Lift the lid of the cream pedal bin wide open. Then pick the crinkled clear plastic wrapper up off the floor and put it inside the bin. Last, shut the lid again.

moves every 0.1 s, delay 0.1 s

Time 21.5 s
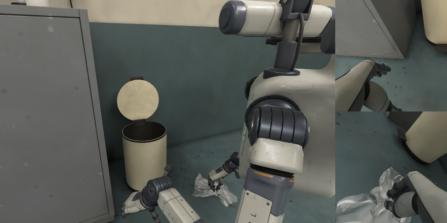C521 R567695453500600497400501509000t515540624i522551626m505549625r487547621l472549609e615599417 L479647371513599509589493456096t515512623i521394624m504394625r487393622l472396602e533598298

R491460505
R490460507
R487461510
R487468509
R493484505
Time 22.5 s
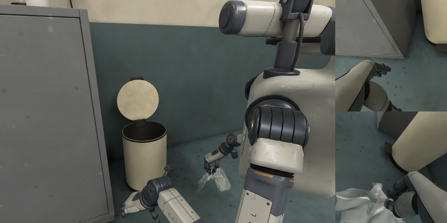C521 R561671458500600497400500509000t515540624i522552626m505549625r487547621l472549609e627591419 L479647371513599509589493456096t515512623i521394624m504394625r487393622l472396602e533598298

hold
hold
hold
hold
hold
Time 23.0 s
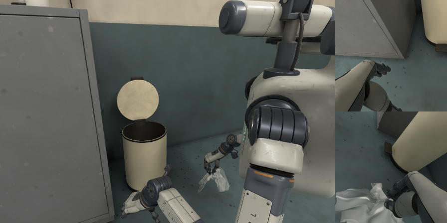C521 R561671458500600497400500509000t515540624i522552626m505549625r487547621l472549609e627591419 L479647371513599509589493456096t515512623i521394624m504394625r487393622l472396602e533598298

hold
hold
hold
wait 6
R499496500
R494478502500502500500e504497498
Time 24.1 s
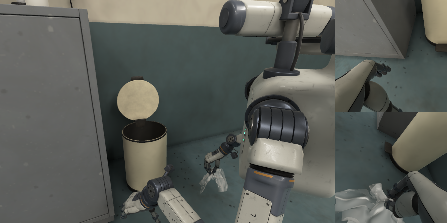C521 R560670458500600497400500509000t515540624i522552626m505549625r487547621l472549609e627591419 L479647371513599509589493456096t515512623i521394624m504394625r487393622l472396602e533598298

R488458505499503500500e507495499
R485450506498504500500e506495503
R484449506498504499500e503497507
R482450506498505499500
R479451507498505500500
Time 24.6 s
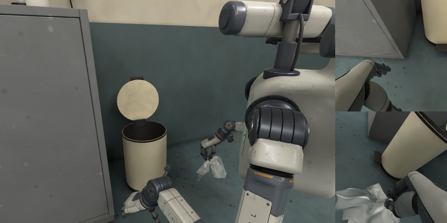C521 R554647460500600495401501515000t515540624i522552626m505549625r487547621l472549609e630589420 L479647371513599509589493456096t515512623i521394624m504394625r487393622l472396602e533598298

R477451508498504500500
R476452508498504500500
R474453508499505500500
R472455508499505500500
R470457508498505500500
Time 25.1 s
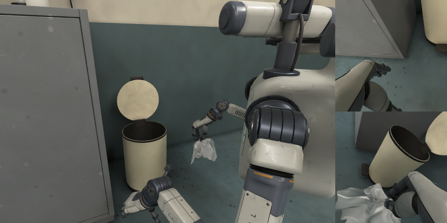C521 R541621464500600493403501523000t516540624i522552626m505549625r487547621l472549609e624590433 L479647371512599509589493456096t515512623i521394624m504394625r487393622l472396602e533598298

R467458508498506500500
R464460509499506501500e460495539
R462463510499506501500
R460466510499506501500
R458469510500507501500
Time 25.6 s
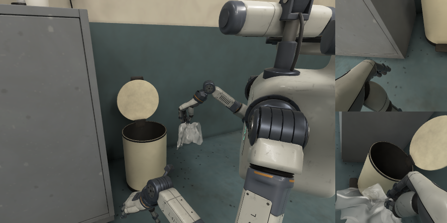C521 R519598469498599490406502535000t516540624i522552626m505549625r487547621l472549609e599586459 L479647371512599509589493456096t515512623i521394624m504394625r487393622l472396602e533598298

R454473510500507501500
R452477510500507501500
R449483511500508501500e446490506
R448491510500508502500
R447501509500508502500
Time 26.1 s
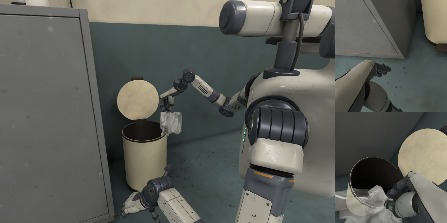C521 R496587475497599490412502547000t516540624i522552626m505549625r487547621l472549609e577579467 L479647371512599509589493456096t515512623i521394624m504394625r487393622l472396602e533598298

R447510509500508502500
R452522508501509502500
R459534507501509501500
R470544506501509501500
R481550504501508502500
